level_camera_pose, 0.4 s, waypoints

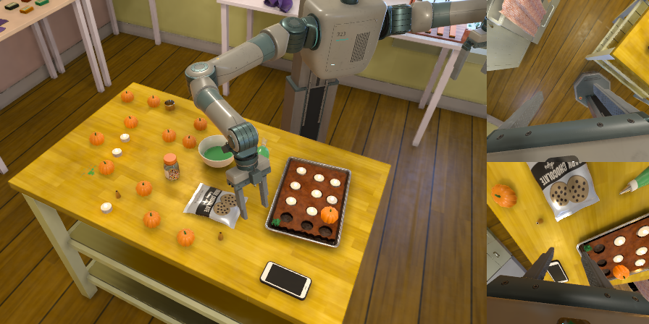R 52 953 751, 16 97 -20, 81 -1 59, 70. L 845 752 1235, 0 100 0, -95 0 -32, 128. Base. Camera 1075, 1 71 71, 100 -2 0
R513738438516597480581499559070 L711688559500600500405500468128 B500500500

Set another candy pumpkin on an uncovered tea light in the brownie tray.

R472743431504597475599500516070
